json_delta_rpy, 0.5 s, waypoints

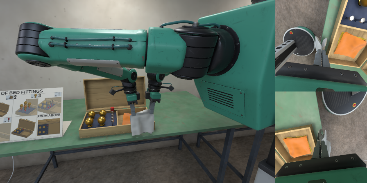R 403 180 156, 4 10 -99, -97 23 -2, 3. L 419 282 159, -2 -10 -100, 98 -22 1, 3. Base. Camera -212 520 494, 88 -37 -30, -39 -92 -2

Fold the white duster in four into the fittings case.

{"right": {"position": {"x": 35.4, "y": 23.9, "z": -10.8}, "rotation": {"roll": 0.1, "pitch": -0.2, "yaw": 0.0}, "grip": 0.00}, "left": {"position": {"x": 35.6, "y": 24.8, "z": -11.2}, "rotation": {"roll": 0.2, "pitch": 0.1, "yaw": 0.0}, "grip": 0.00}, "base": {"forward": 0.1, "left": 0.0, "turn_left": 0.0}}
